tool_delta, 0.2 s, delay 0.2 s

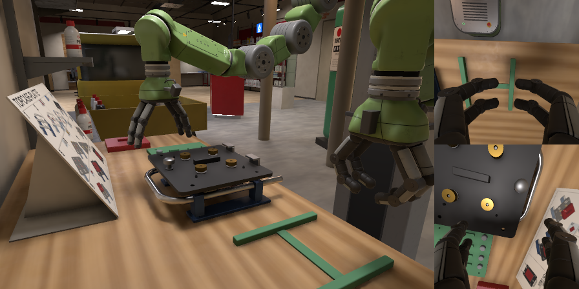R -143 174 680, 0 100 0, -75 0 -67, 126, tips 18 -74 146, 18 74 147, -18 74 147, -18 -74 147. L 239 190 376, 0 100 0, 47 0 -88, 24, tips 18 20 131, 18 -20 131, -18 -20 131, -18 20 130. Base. Camera 302, 0 28 96, 100 0 0

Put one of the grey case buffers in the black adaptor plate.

R484493505500500498486t500512500i500490500m500490500r500510500 L500500500500500500501t500501499i500500500m500499500r500501500 B500500500
